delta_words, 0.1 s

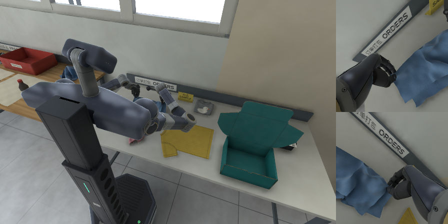R -7 846 1073, 0 100 1, 26 0 96, 1, tips 16 39 123, 21 54 125, 4 55 125, -12 51 122, -27 53 109. L -229 847 1144, 1 100 0, -41 0 -91, 0, tips 16 -41 122, 21 -55 124, 4 -57 124, -13 -53 121, -27 -54 109. Base. Camera 923, 2 66 75, 100 -4 0

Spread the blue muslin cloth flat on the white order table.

R left 1 up 24 near 17 cw 1 close 1t500503499i500496499m500498500r500499500l500499500 L left 9 up 23 near 14 ccw 2 close 1t500499500i500502499m500499500r500500500l500500500 B500500500
